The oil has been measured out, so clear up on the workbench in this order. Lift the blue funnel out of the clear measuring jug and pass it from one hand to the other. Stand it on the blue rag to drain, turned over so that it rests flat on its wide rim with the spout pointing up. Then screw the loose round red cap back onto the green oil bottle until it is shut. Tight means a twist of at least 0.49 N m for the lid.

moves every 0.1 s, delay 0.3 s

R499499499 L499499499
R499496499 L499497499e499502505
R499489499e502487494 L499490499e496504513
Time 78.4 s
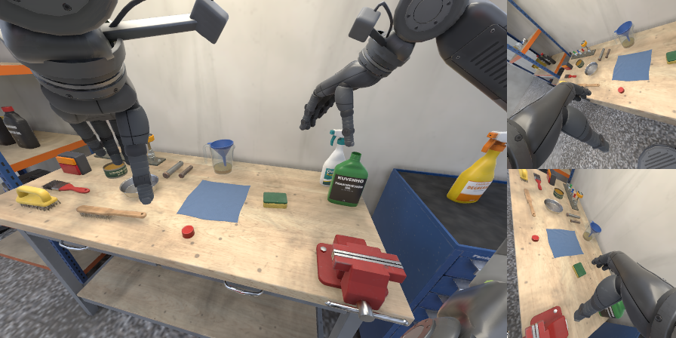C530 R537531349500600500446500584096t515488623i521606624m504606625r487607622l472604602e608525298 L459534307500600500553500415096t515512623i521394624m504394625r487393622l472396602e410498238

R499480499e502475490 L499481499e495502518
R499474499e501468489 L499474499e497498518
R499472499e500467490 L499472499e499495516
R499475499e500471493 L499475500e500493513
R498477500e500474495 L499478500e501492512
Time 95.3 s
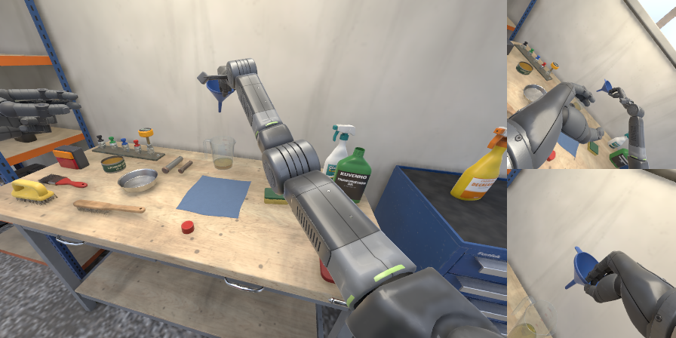C530 R469528443482574565470433568000t515538624i520553626m504554625r488555621l472550609e518546334 L415520336587507548548500412055t515488624i523418625m506419625r490460566l478461560e386580244

hold
hold
hold
hold
Re505495502
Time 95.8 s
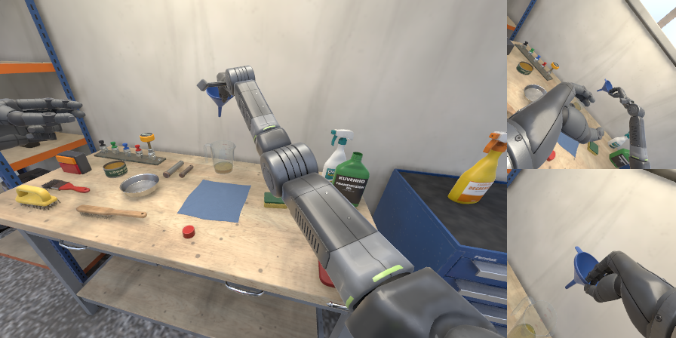C530 R469530444483574565470434568000t515538624i520553626m505553625r488555621l472550609e517547334 L415522338587508548548499412055t515488624i523418625m506419625r490460566l478461560e387582245

Re509493503
Re510492503
Re508492501 Le500502501
Re508493502
R500499498e509491501 Le499503503
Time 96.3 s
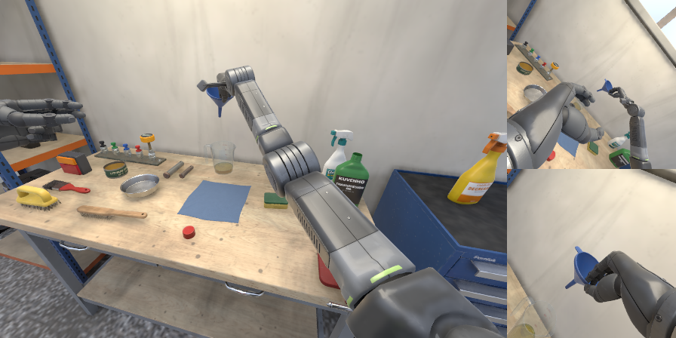C530 R469531444483574565470433568000t515538624i520553626m505553625r488555621l472550609e519547335 L415522338587507548548500412055t515488624i523418625m506419625r490460566l478461560e387582245

Rt501513495m500497498r500499499e508489501
Rt501514494e505491500
Rt501513495i500492497e506489499
Re509486500 Le500501500
Re509486499
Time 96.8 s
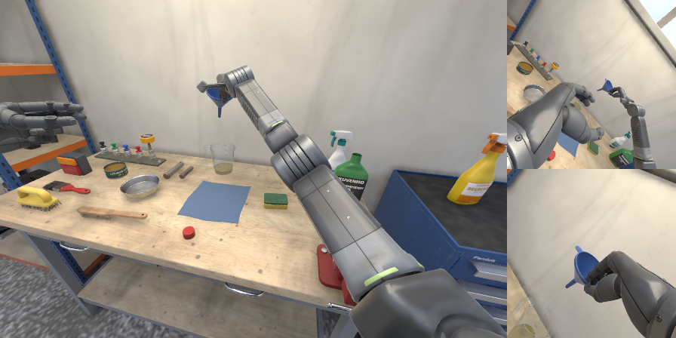C530 R469531444483574565470434569000t515538624i520553626m504553625r488555621l472549609e523544336 L415523338587508548548499412055t515488624i523418625m506419625r490460566l478461560e387582245

R502503498499500500500t501515494i499491496 L500502499
Rt500513495i499492497e501487498
hold
R502498498r500499500e503489497
Rt500512496e501490497
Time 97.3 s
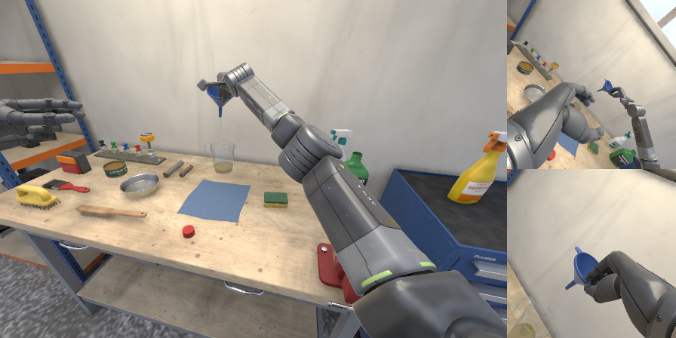C530 R469530444483574565470433568000t515538624i521553626m504553625r488555620l472549609e527539336 L415521338587508548548500412055t515488624i523418625m506419625r490460566l478461560e387582245

Ri500491497e500489497
Re498491497
Ri500492497e498491496
Re497492497
Rt501513495i499493497e497491496
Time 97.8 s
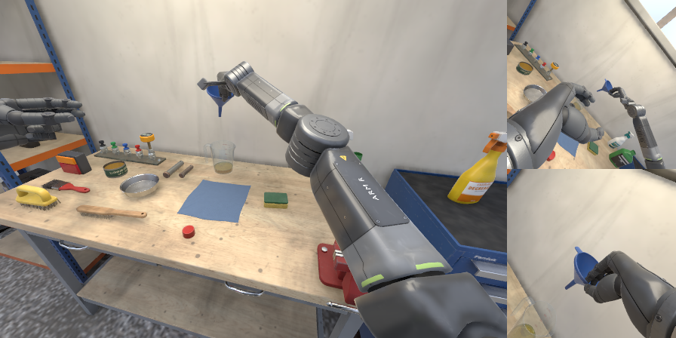C530 R469530444482575564470434569000t515538624i521553626m504553625r488555621l472549609e529534335 L415522338587507548548500412055t515488624i523418625m506419625r490460566l478461560e387582245

hold
Re496492496
hold
Re494492495
hold
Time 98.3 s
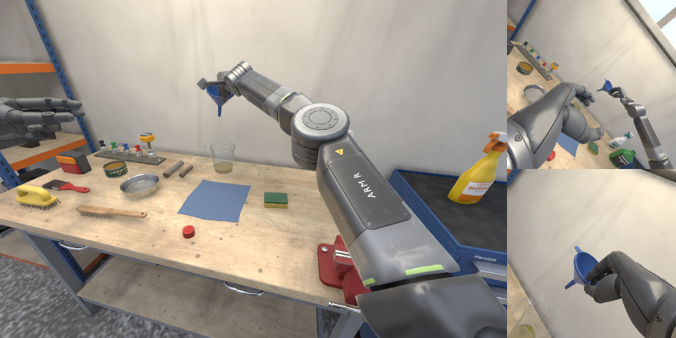C530 R469530444482575564470434569000t515538624i521553626m504553625r488555621l472549609e528529333 L415521338587507548548500412055t515488624i523418625m506419625r490460566l478461560e387582245

R501497498
hold
hold
R501500496499500502500
R500501493497500504500
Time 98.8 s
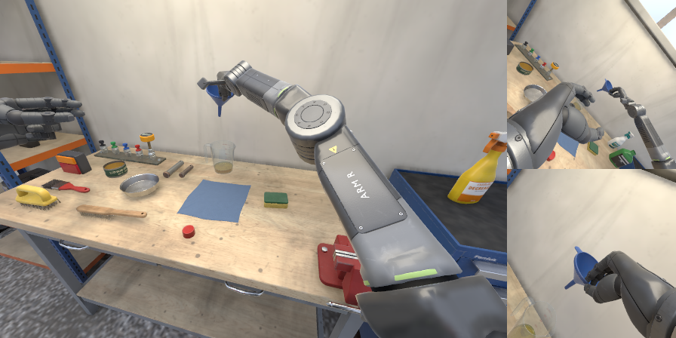C530 R469530444482575564470434569000t515538624i521553626m504553625r488555621l472549609e527526331 L415521338587507548548500412055t515488624i523418625m506419625r490460566l478461560e387582245

R500502489495500507500e514497502
R500502486492499510500e519499503
R500503483490499513500e522499503
R500504481488499514500
R499506480487499515500
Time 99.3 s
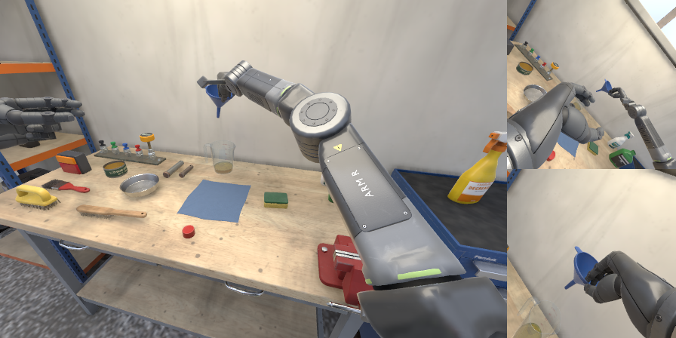C530 R468531442480576562472435570000t515538624i521553626m504553625r488555621l472549609e530524331 L415521338587507548548500412055t515488624i523418625m506419625r490460566l478461560e387582245

R499505480487498516500
R499506480487498516500
R499506480487499515500
R499506481487499515500
R499506480487499515500
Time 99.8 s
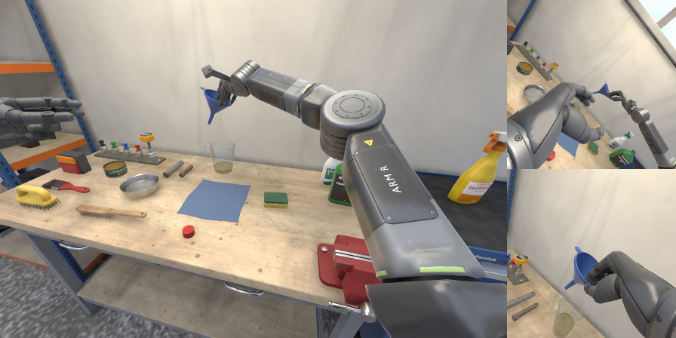C530 R467534433458579544487446583000t515538624i521553626m504553625r488555621l472549609e542523332 L415521338587508548548500412055t515488624i523418625m506419625r490460566l478461560e387582245

R499507480487498515500t501513496i499491497r500498499e518503500
R498506480487498516500t501512496i499492497
R498507481487499516500
R498507480487499515500r500499500
R498507480487498515500
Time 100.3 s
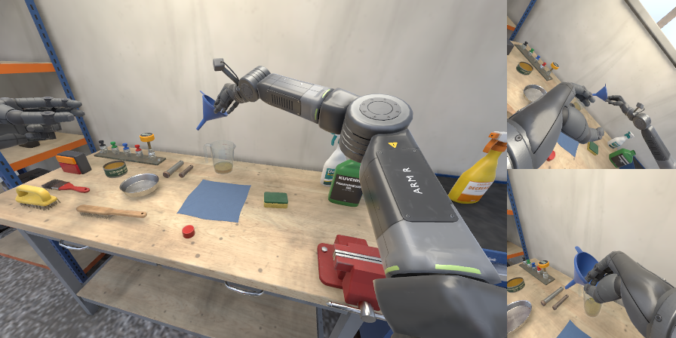C530 R466537424439574528496462593000t515538624i521553626m504553625r488555621l472549609e552525332 L415521338587508548548500412055t515488624i523418625m506419625r490460566l478461560e387582245

R498507480488498515500
R498508480487499516500
R498508480487499515500
R498508480487499516500e515509499
R497508480488498516500e514509499 L500499498500500499500
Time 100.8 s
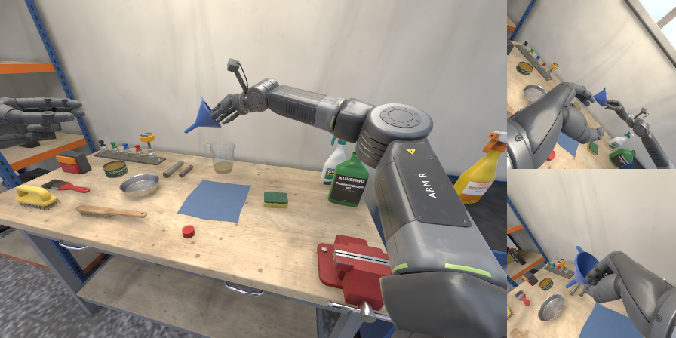C530 R464541414420559510501484599000t516538624i521553626m504553625r488555621l472549609e562529333 L414521338587508548548500412055t515488624i523418625m506419625r490460566l478461560e387582245

R497508479488498515500 L500499501501499498500
R497509479487498515500 L499499505501499496500
R497508480487499515500 L498499511502498492500
R497508480487499516500 L497498516503496488500
R497508479487499516500 L497498521504495484500
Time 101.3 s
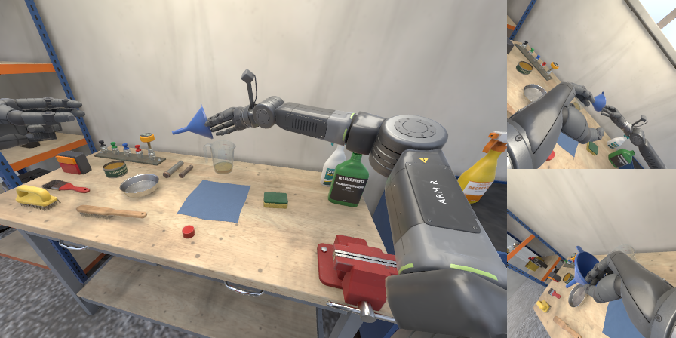C530 R462545403406533497500509600000t516538624i521553626m504553625r488555621l472549609e570533332 L414521338587506548548499413055t515488624i523418625m506419625r490460566l478461560e387582245

R496509478487498515500 L498498524504495482500
R496508479488498515500e508511500 L498498526504494482500
R495509479488499515500e508526502 L498497526504494482500e515506512
R495509478488499515500e509541504 L497497525504494482500e511502509
R496509478487499515500e508550503 L497498526504494481500t500497500i500502500m500502500e510500510
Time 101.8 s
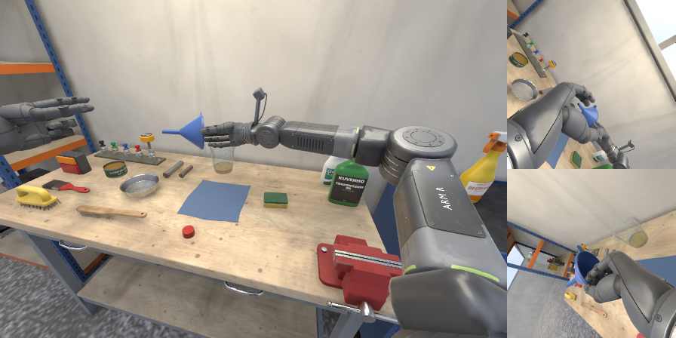C530 R460549393401505490492531595000t516538624i521553626m504553625r488555621l472549609e575538331 L413520348583485553553492415055t515488624i523418625m506419625r490460566l478461560e393587250

R496508478487499516500 L498499526504494482500t500496500e513500512
R496508479487499516500 L501501525503495483500t500488499i500505500m500505499r500500498l501500498e514499513
R495507478487498516500 L506505521503496486500t500497500m500504500r500500501l501500500e515502511
R495507478488498516500e494556494 L510511516502496489500t500496500i500505500m500505500r500500501e516507509
R495507479489499514500e491557492 L514517511501497493500t500498500i500505500m500504500l500500501e516512506
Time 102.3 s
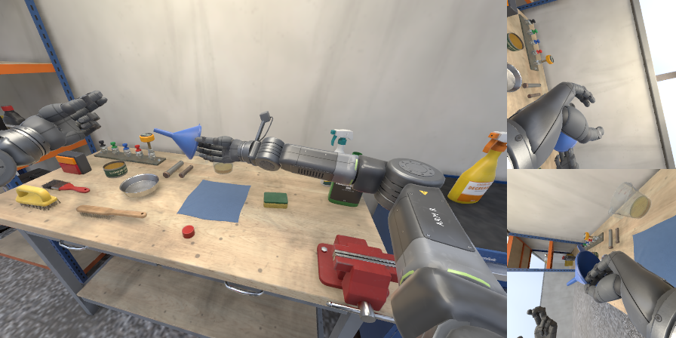C530 R458552383403477490480548586000t516538624i521553626m504553625r488555620l472549609e579557332 L411519362568457559557481420051t515486624i523420625m506420625r490460566l478461560e399588256

R497507483490500512500t501514495i499491497m500496499l500499500e489552490 L516519507501499497500t500497500i500505500m500505500e516514504
R497503487492499510500t501513496m500497499e490538491 L514516504t500494499m500503499r500500499l500500499
R500498498500500500500t501514495 L501498498t501482496i499509498m500508498r500500497l500500497
L497491496t502472492i499514497m500513496l501500497
R500500496i500490496m500496498 Lt502476492i499513497m500513496r500500497
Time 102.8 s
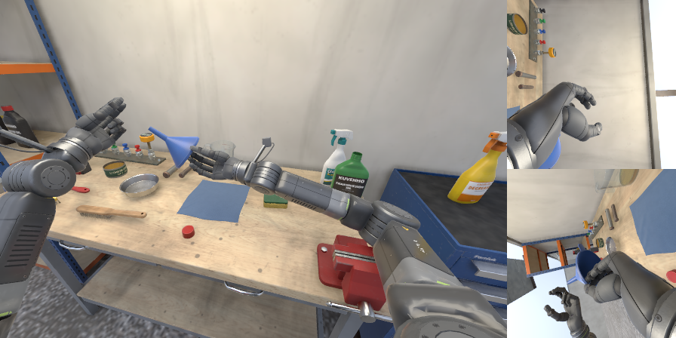C530 R457555374412453496466557574000t516538624i521553626m504553625r488554620l472549609e577583329 L417525371557445560557474422036t515479624i523427625m506427625r490460566l479461560e407592259

Rt501515495 L501499497t501487495r500500497l501499497
R500500497 Lt500497499m500502500r500500497
R501498498 Lr500500497l500500498
R501495499 Lr500499497l500500498
R502491500 Ll500500498
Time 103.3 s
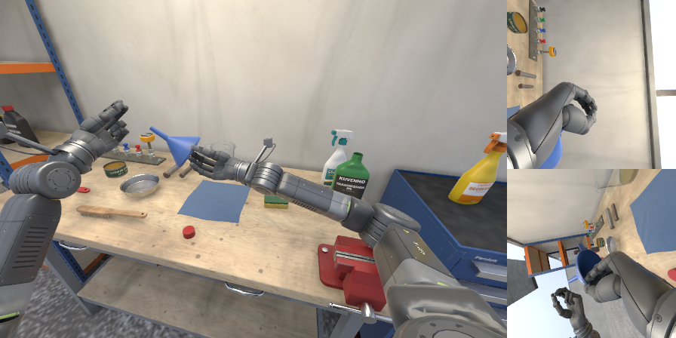C530 R458555374412453496466557574000t516538624i522552626m504552625r488554620l472549609e578583329 L417525371557444560557474422000t517451617i522442623m506442620r490460562l479461556e408593259

R501489501 Lr500499498l500499498
R499493501 L498500499r500499498
Ll500499499
Lr499499499l500499499
Lr499499499l500499499
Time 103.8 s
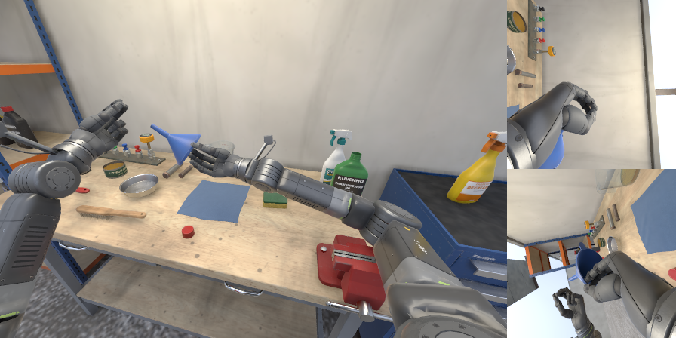C530 R457553375412453496466557574000t516537624i522552626m504552625r488555620l472549609e577581330 L417524371557445560557474422000t517451617i522442623m506442621r490459558l479460553e407592260

Ri498492497m500497499 Lt498522507i501491503m500490504r500500501l500500501
Lt498525507i501489503m500488504r500502507l501502506
R499499498 Lt499521505i501490502m500490503
Ll500501504
Rt500514495i500490497 Li500498500r500500502l500500502
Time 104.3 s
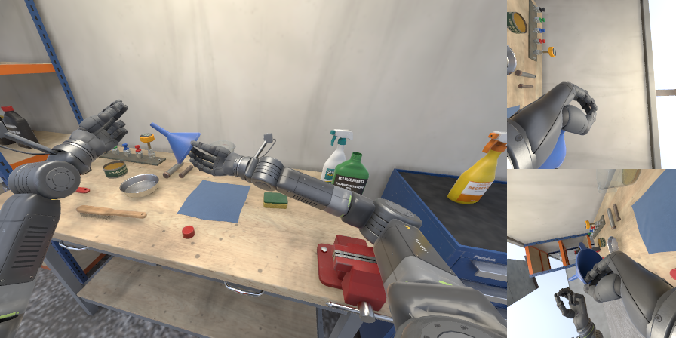C530 R457552375412453496466557574000t516538624i522552626m504552625r488555620l472549609e577580330 L417525371557445560557474422001t516456619i523440623m506440622r490458556l478458551e407593260

Lm500499500r500500502l500500502
R499495497501500499500 L497497497501500499500r500500502
R497490496502499498500 L494495494503501497500r500500502
R493480493503498496500e494489506 L489490490506501495500l501500501
R488471490504498494500e488489508 L484486486510501493500
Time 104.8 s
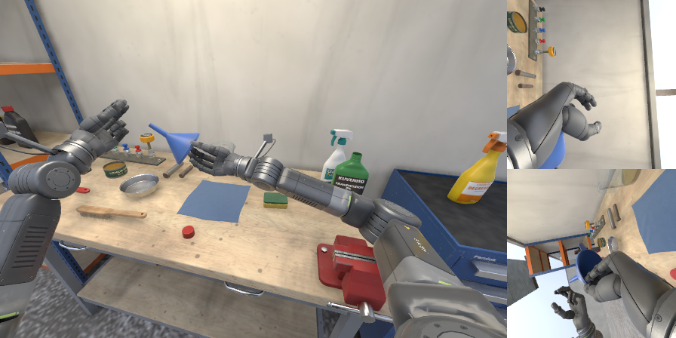C530 R457552375412453496466557574000t516538624i522553626m504552625r488554620l472549609e577580330 L417525371557445560557474422031t515476624i524430625m506430625r490460564l478461558e407593260

R484463486505497491500e483489510 L479480482513502490500
R483458485507497490500 L476478480515503488500
R483459485507497490500 L477478481515502489500
R485463487506497492500 L478481483513501490500
R489473490504498494500 L484485486509501492500
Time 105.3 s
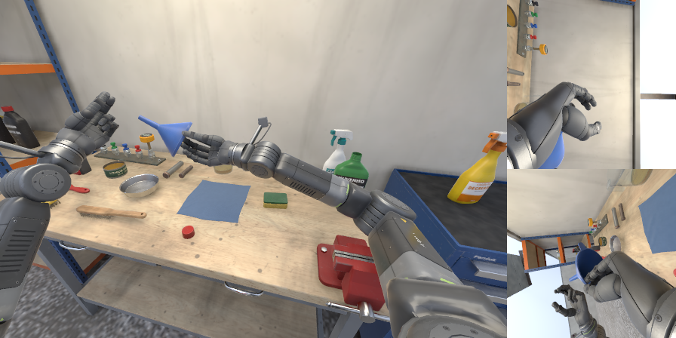C530 R453542372408461491468556577000t516537624i522552626m504552625r488555621l472549609e573575333 L411519366552432551553479418032t515477624i523430626m506429625r490460566l479461560e404592257

R494481493503499496500 L490490489506501495500
R497490496 L497494494504501497500
R499495498
R500499499500500500500
L500499498
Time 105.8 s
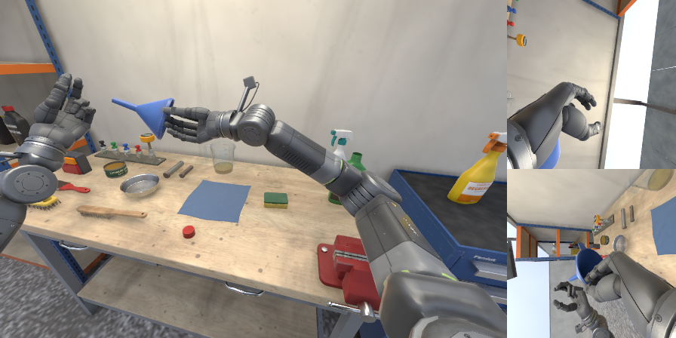C530 R447527366405474484472553580000t516537624i522552626m504552625r488555621l472549609e565565337 L401510358542416535548488413032t515477624i523430626m506429625r490460566l479461560e392582251

hold
L501500499499501500500
R500498498 L504504504499502499500
L509510510498505497500m500501500
L516517517497509494500
L520521520496510493500i500501500
